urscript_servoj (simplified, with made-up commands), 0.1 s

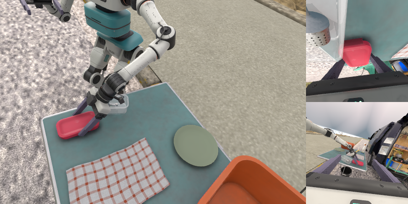R joints 10 24 1 134 -91 67 -38, 397 -47 287, 33 94 -7, 94 -32 12, 128. L joints 72 64 -93 75 -73 30 152, 631 398 22, 61 -30 -74, 44 90 0, 97. Torso joints 281. Camera 858 840 708, -60 -29 -74, -57 81 14
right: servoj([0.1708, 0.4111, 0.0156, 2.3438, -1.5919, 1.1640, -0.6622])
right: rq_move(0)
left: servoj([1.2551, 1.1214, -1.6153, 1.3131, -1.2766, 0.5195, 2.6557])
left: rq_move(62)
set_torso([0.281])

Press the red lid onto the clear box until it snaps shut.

left: servoj([1.2895, 1.1296, -1.6142, 1.3274, -1.2963, 0.5501, 2.6852])
left: rq_move(77)
